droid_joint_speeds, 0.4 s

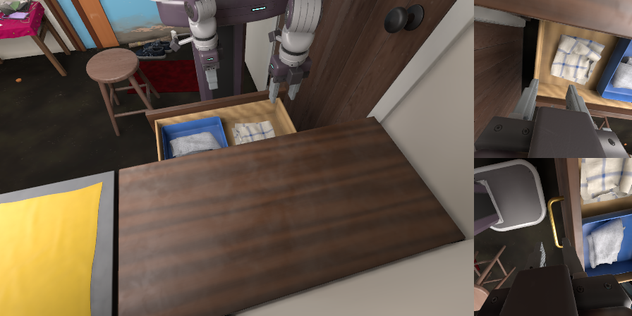R joints -27 21 44 131 1 -22 -63, 233 -101 135, 8 4 -100, 100 -1 8, 32. L joints -18 36 14 114 0 16 18, 391 79 177, 0 0 -100, -1 -100 0, 50. Torso joints 678. Base. Camera 828 -184 643, -49 15 -86, 26 97 2

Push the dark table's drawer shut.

[0.01, 0.42, 0.28, -0.41, -0.01, -0.39, 0.00, 0.66, 0.00, 0.00, 0.00, 0.00, 0.00, 0.00, 0.00, 0.47, 0.000, 0.000, 0.000, 0.000]
